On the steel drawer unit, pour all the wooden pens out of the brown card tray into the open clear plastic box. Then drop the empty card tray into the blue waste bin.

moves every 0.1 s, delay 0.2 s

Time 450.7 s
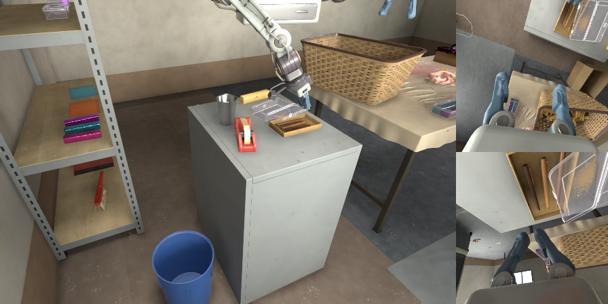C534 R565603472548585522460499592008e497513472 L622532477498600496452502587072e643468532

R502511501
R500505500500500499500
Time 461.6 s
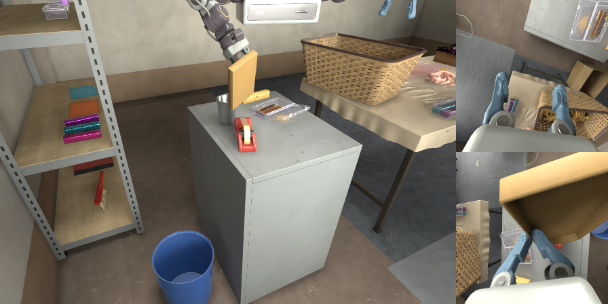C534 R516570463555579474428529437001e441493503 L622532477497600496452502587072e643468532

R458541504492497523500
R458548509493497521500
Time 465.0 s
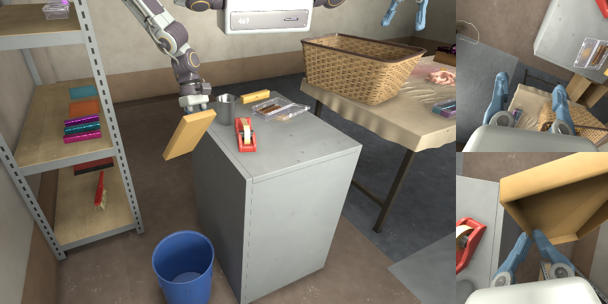C534 R479598423519590462432484428001e429502452 L609535443498600496447502585072e626471499

R500530500e501529499 L500530500e501528500
R500528500e500527500 L500528500e500527500
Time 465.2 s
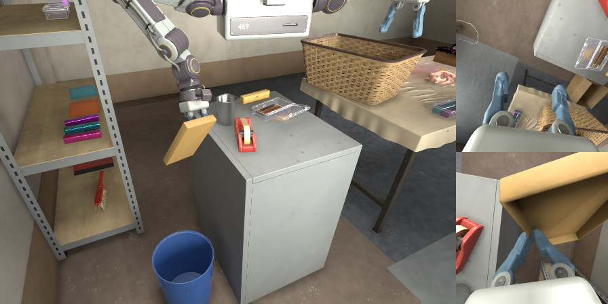C534 R479603423519590462432484428001e429507452 L609539443498600496447502585072e626475499

R500527500e500527500 L500527500e500527500
R500527500e500527500 L500527500e500527500
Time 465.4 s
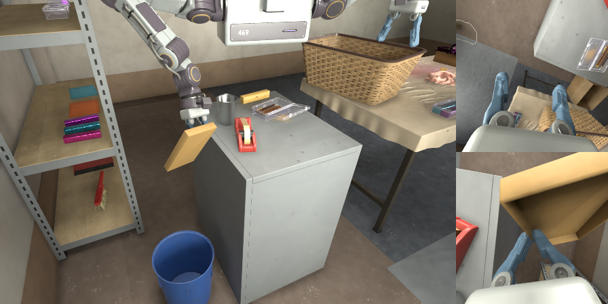C534 R479608423519590462432484428001e429512452 L609545443498600496447502585072e627480499

R500526500e500527500 L500527500e500527500
R500526500e500526501 L500526500e500527500
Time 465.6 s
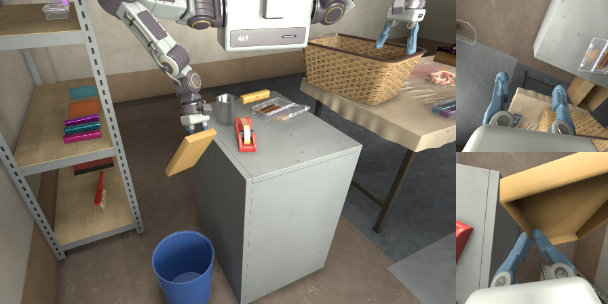C534 R479613423519590462432484428001e429516452 L609549443498600496447502585072e627484499

R500527500e500527500 L500527500e500527500
R500527500e500527500 L500527500e500527500
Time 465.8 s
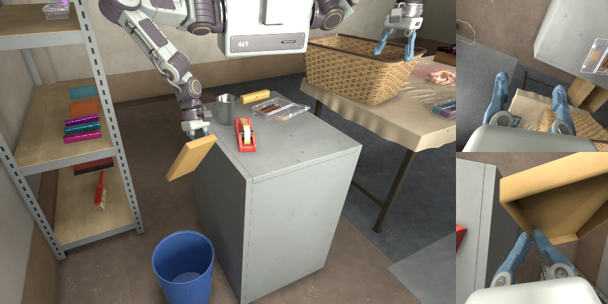C534 R479617423519590462432484428001e429521452 L609554443498600496447502585072e627489499

R500527500e500527500 L500527500e500527500
R500526500e500526501 L500526500e500527500
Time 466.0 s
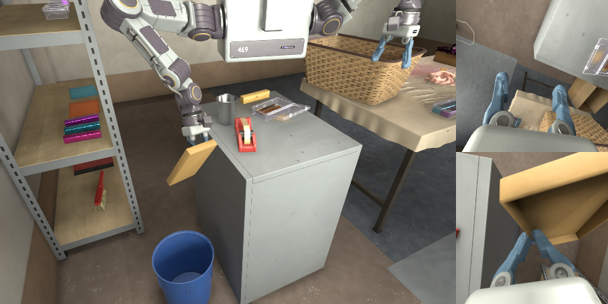C534 R479622423519590462432484428001e429525452 L609558443498600496447502585072e627493499

R500524500e499525502 L500524500e499526501
R500519500e498522503 L500519500e498523502
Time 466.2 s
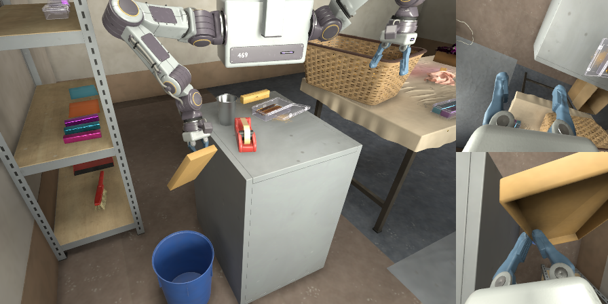C534 R479626423519590462432484428001e429530452 L609563443498600496447502585072e627498499

R500512500 L500512500e498515501
hold
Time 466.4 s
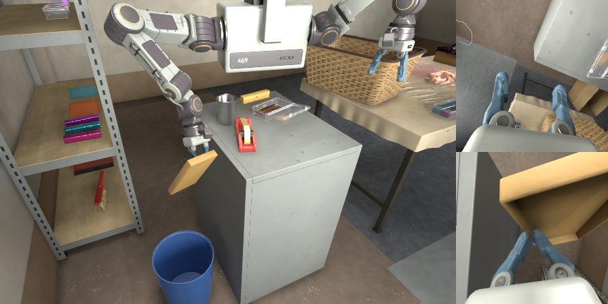C534 R479631423519590462432484428001e429536452 L609568443498600496447502585072e627504499

hold
hold
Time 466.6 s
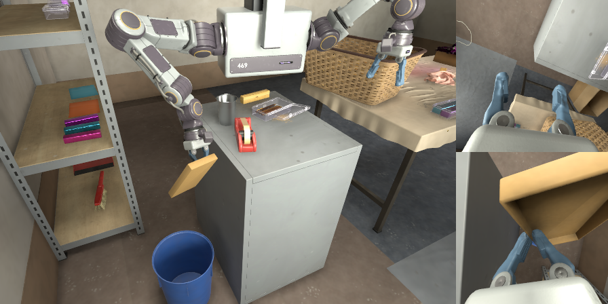C534 R479633423519590462432484428001e429537452 L609569443498600496447502585072e626505499

hold
R497506502500500501500
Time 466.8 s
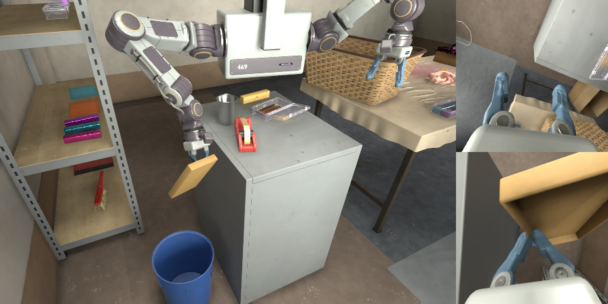C534 R479633423519590462432484428001e429538453 L609570443498600496447502585072e626506499

R493514503499500503500
R486528506498499505500
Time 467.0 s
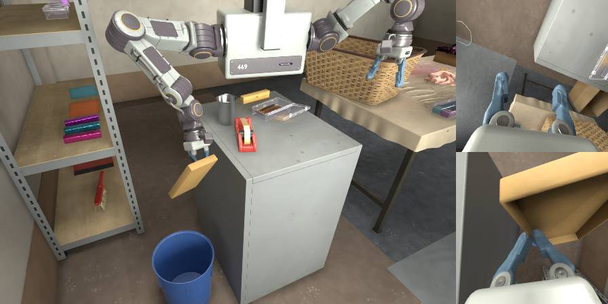C534 R479634423519590462432484428001e429538453 L609570443498600496447502585072e626506499

R481541508497499506500
R477552510497499507500
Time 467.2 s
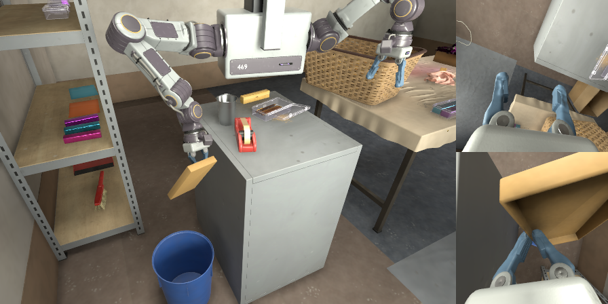C534 R478636424518591462433483428001e429538452 L609570443498600496447502585072e626506499

R476558511497499507500
R478562511497499506500
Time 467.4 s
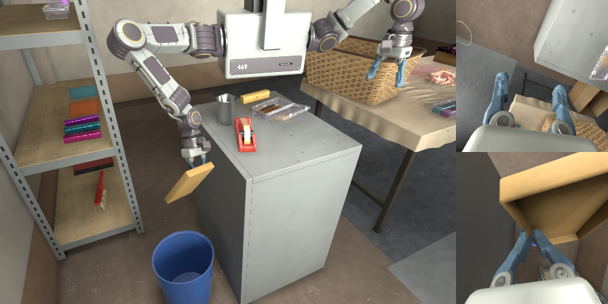C534 R475643425515591460434479428001e429542451 L609570443498600496447502585072e626506499

R480563510497500505500 L500500500
R483564509498500504500e519554491
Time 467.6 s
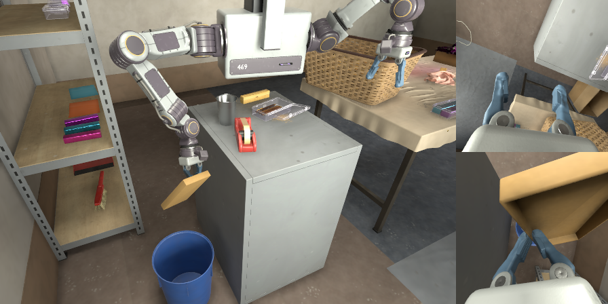C534 R471653427511590459435475428001e430549449 L609570443498600496447502585072e626506499

R486565508498500503500
R488566508499499503500
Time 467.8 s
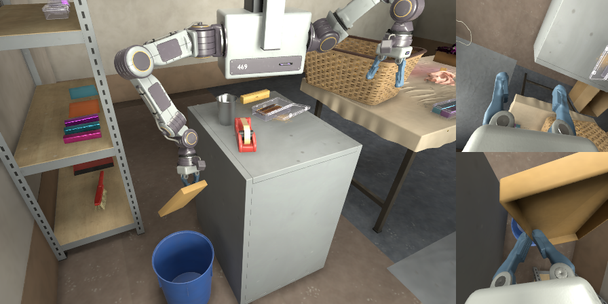C534 R467664428509590457436472429001e433557446 L609570443498600496447502585072e626506499

R491566507
R493566506
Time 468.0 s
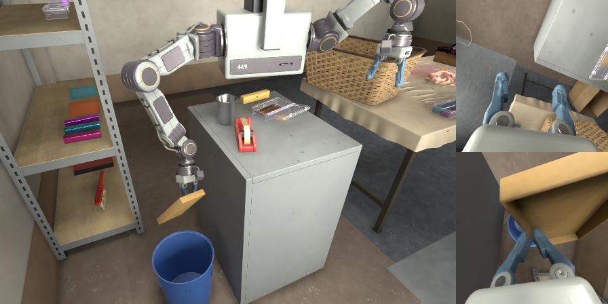C534 R465674429507590457436470429001e437565445 L609570443498600496447502585072e626506499

R495566505
R496565504
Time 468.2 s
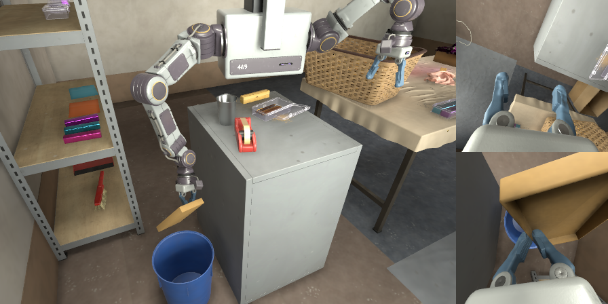C534 R463685430506590456437469428001e441575445 L609570443498600496447502585072e626506499

R498561503
R499553502
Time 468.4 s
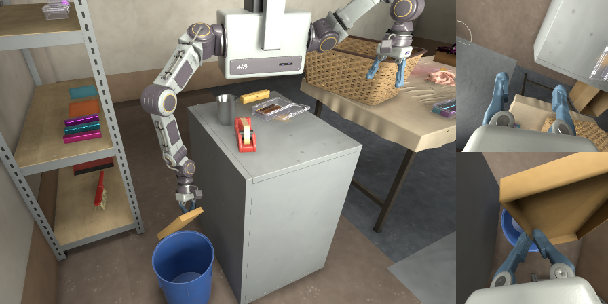C534 R462697431506590456437469428001e446584446 L609570443498600496447502585072e626506499

R500543502
R501531501
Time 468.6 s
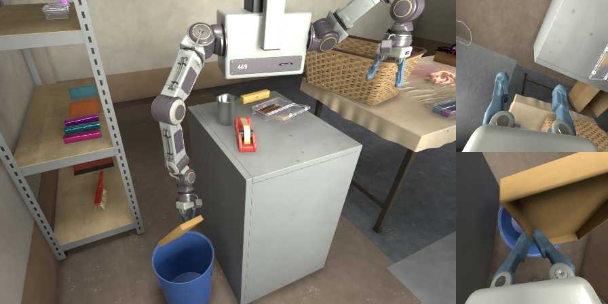C534 R461707431507590456438470428001e452594451 L609570443498600496447502585072e626506499

R501521501
hold
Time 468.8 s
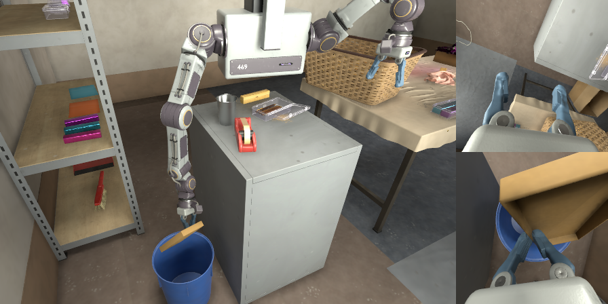C534 R461714431507590457437470428001e456602457 L609570443498600496447502585072e626506499

hold
hold
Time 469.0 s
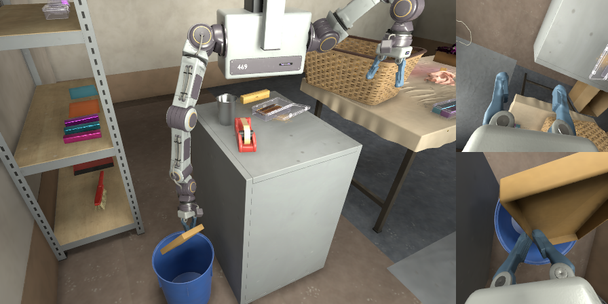C534 R462717431506590457437470428001e459606462 L609570443498600496447502585072e626506499

hold
hold
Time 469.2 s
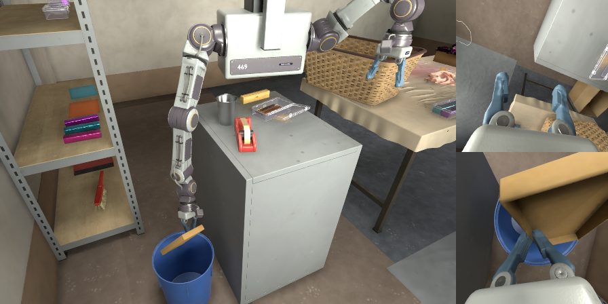C534 R462718431506590456437470428001e460608464 L609570443498600496447502585072e626506499

hold
R500500500499500500514
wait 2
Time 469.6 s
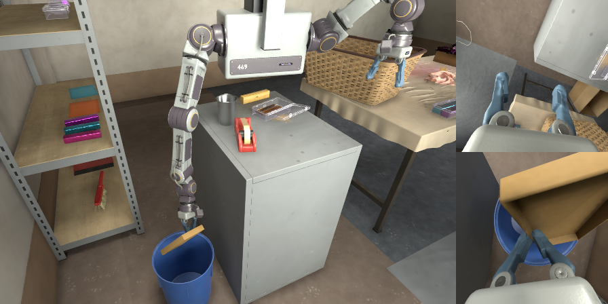C534 R462718431506590456437470428001e460608464 L609570443498600496447502585072e626506499

hold
hold
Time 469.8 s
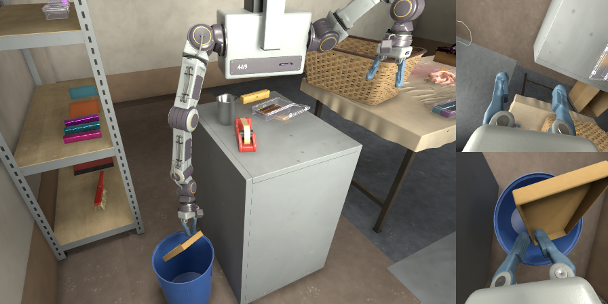C534 R462718431506589456437469429012e460608464 L609570443498600496447502585072e626506499

hold
R499496501500500500515
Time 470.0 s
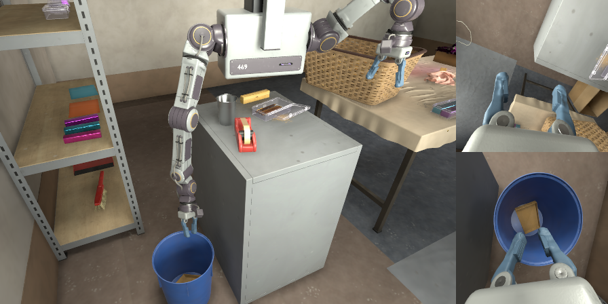C534 R462718431506589456437469429020e460608464 L609570443498600496447502585072e626506499

R499489502
R499475502500500500523e478472471
